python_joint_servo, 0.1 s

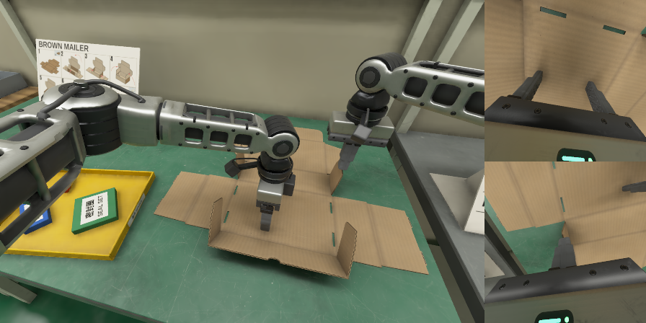R joints 93 25 -96 70 95 -86 47, 543 -142 100, -1 0 -100, 3 100 0, 0. L joints 85 15 -101 87 86 -78 -20, 442 18 15, 0 0 -100, 100 -4 0, 84. Torso joints 361. Base. Head 11 41. Camera 121 17 442, 74 15 -66, 20 -98 0
right.servo_j([1.620, 0.435, -1.681, 1.220, 1.650, -1.508, 0.812])
right.gripper.move(0.000)
left.servo_j([1.489, 0.259, -1.767, 1.517, 1.501, -1.354, -0.342])
left.gripper.move(0.084)
torso.move(0.361)
base.move(0.000, 0.000, 0.000)
head.move(0.201, 0.722)

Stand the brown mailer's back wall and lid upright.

right.servo_j([1.596, 0.296, -1.664, 0.900, 1.644, -1.520, 0.634])
left.servo_j([1.474, 0.256, -1.778, 1.508, 1.488, -1.337, -0.339])
